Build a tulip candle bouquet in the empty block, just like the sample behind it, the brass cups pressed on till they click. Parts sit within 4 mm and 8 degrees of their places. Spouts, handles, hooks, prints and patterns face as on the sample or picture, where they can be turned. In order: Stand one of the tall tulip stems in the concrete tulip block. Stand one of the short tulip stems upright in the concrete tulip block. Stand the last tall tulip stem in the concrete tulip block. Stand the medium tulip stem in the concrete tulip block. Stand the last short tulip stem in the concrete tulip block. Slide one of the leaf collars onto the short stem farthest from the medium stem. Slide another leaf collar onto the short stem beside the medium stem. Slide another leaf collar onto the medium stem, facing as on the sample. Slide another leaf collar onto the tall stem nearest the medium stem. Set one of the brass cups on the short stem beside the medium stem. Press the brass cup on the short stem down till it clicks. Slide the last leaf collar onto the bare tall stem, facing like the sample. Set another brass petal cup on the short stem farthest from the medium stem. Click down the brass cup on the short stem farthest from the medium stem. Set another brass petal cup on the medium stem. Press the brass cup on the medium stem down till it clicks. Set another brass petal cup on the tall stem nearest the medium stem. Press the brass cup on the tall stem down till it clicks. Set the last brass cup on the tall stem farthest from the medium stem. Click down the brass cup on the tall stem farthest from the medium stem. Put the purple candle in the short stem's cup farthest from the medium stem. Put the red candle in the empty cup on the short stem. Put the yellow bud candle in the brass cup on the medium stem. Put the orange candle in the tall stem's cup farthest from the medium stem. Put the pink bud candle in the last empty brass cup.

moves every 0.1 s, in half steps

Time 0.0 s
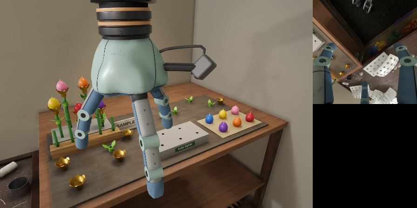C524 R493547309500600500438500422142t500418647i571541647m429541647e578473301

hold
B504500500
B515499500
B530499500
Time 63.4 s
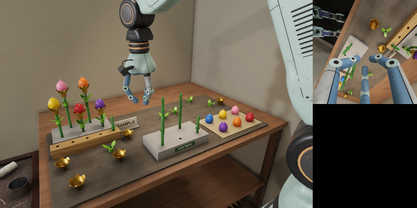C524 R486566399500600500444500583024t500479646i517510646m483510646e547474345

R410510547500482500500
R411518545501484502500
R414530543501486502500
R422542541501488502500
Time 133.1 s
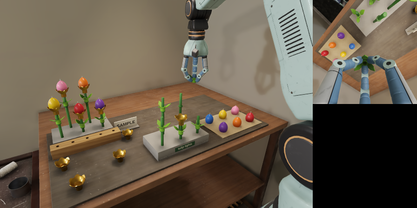C524 R537561438500600501424499565011t500486646i512507646m489506646e558475356

R458456438498466501500
R453456432500466500500
R451462429500468500500
R458484436498474501500
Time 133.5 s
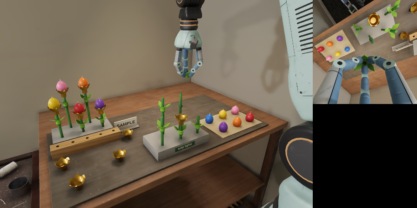C524 R527552423500600502410499543011t500486646i512507646m489506646e559471344

R467510450498482501500
R481526472
R493528490
R500518500
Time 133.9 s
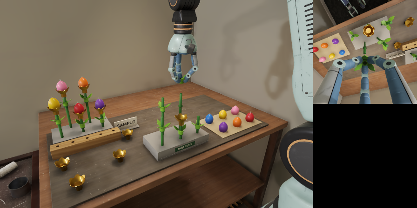C524 R522556416500600501407499536011t500486646i512507646m489506646e559470340

R501508502
R501500502500500500500
Rt500512494i487491492
R500500500
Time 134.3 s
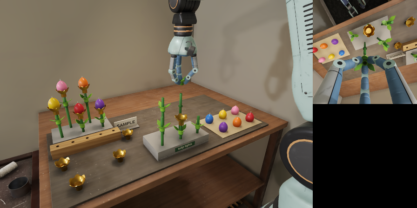C524 R522557416500600501407499536011t500486646i512507646m489506646e559470341

hold
R500510500
R500524500
R500532500
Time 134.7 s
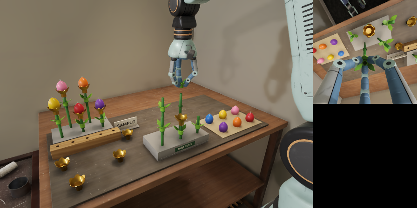C524 R522560416500600501407499536011t500486646i512507646m489506646e559470341

R500534500
R500530500
R500526500
R500530500
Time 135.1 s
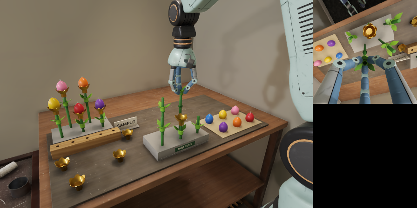C524 R522567416500600501407499536011t500486646i512507646m489506646e558471343

R500542500
R500548500
R500546500
R500534500
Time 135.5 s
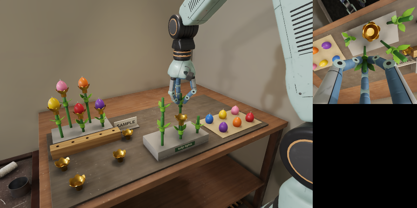C524 R522577416500600501407500536011t500486646i512507646m489506646e556472347

R500516500
hold
hold
Rt500509496i490493495m511493494
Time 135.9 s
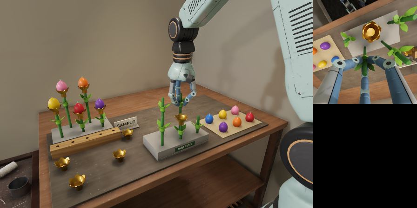C524 R522578416500600501407499536011t500486646i512507646m489506646e555473348

R500498500t500503498i497498498m504498498
Rt500499500i501500500m499501500
R500496500t500497500i502502500m497502500
R500480500t500495500i504502500m496502500
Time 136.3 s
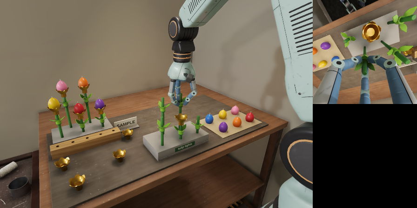C524 R522577416500600501407500536016t500484646i514508646m487508646e556473347

R500460500t500493500i506504500m493504500
R497436499t500495500i505503500
R488422499t500495500i505503500m494503500
R463430499500498500500t500489500i510506500m489506500
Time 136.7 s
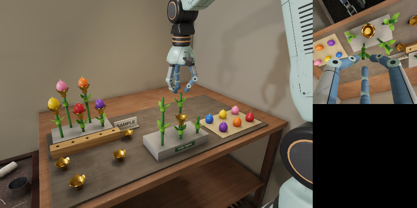C524 R520562416500600501407499536030t500477646i520511646m480511646e558471343

R436450498499496498500
R414484496499496498500
R405516496498496501500
R409536494498494501500
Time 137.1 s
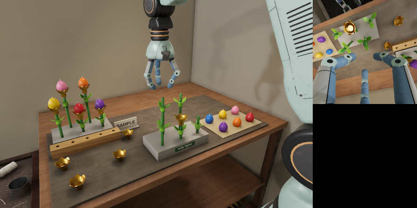C524 R502560415501600500406500533049t500468646i528516646m472516646e552473347

R413546494501494502500
R416554495501494502500
R418560495
R426566496501496502500
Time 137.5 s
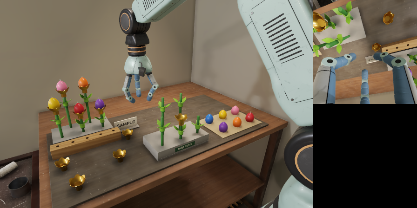C524 R483573414501600500404500529049t500468646i528516646m472516646e541480354

R435572496501496502500
R444580496
R456586498
R474582498
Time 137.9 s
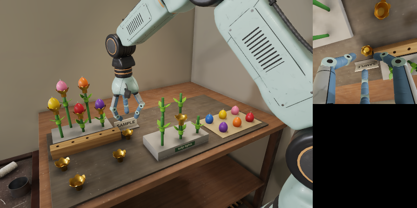C524 R472590414501600501404500528049t500468646i528516646m472516646e531489360

R487570498
R495552498
R498536501498498501500
R500518500
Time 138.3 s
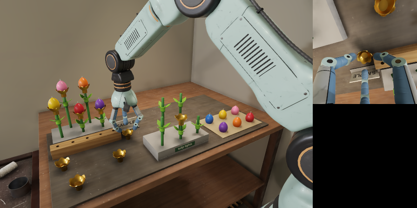C524 R471601413500600500404500527049t500468646i528516646m472516646e527494363

hold
hold
hold
R501512502
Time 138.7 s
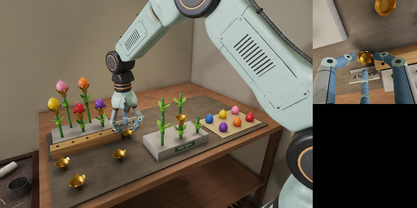C524 R471601413500600500404500527049t500468646i528516646m472516646e526494364

R501524502
R500528500
R500524500
R500516500
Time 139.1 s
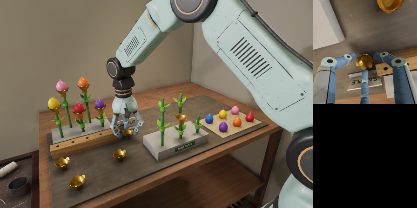C524 R471606413500600500404500527049t500468646i528516646m472516646e525496365

R500510500t500504500i496498500m504498500
R500506500
hold
Rt500504500i496498500m503498500
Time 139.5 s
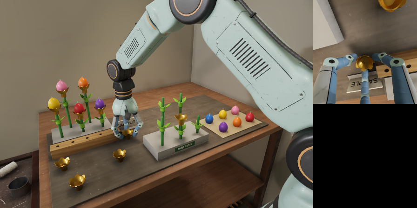C524 R471608413500600500404500527042t500471646i525514646m475515646e524497365

Rt500504500m503498500
Ri497498500m503498500
Rt500501500
R500496500t500504499i494497498m506497498
R500478500t500507497i490494496m510494496
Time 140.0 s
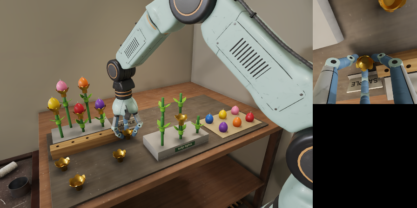C524 R471607413500600500404500527036t500474646i522513646m478513646e525496365

R502454499
R505432502t500507497
R511414508t500506498
R521406514500502500500
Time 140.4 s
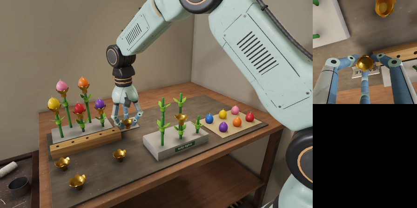C524 R472594414500600500404500527033t500476645i521512646m479512646e529491362

R533404516
R550412517502504499500
R563420517
R575432510500504500500
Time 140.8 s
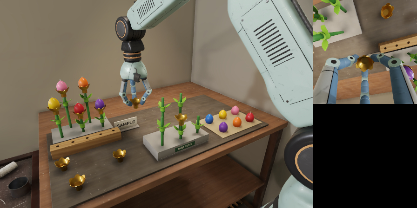C524 R483574418500600501404499529033t500476646i521512646m479512646e539483357

R584442501499506498500
R590450491499508498500
R591458484500508500500
R594464477500506500500
